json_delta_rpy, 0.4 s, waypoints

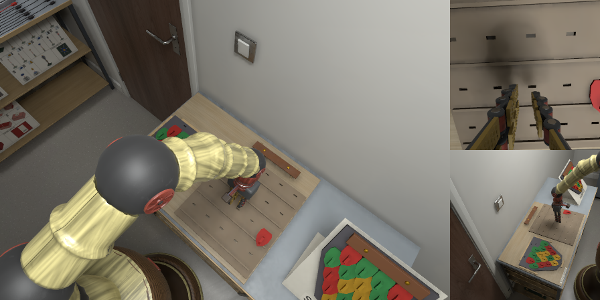R 545 -82 86, -12 0 -99, 0 -100 -1, 20. Base. Camera 284 -223 1042, 36 29 -89, 65 -76 2

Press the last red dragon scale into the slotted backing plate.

{"arm": {"position": {"x": -30.1, "y": -141.5, "z": -8.2}, "rotation": {"roll": -0.5, "pitch": 0.1, "yaw": 0.0}}}
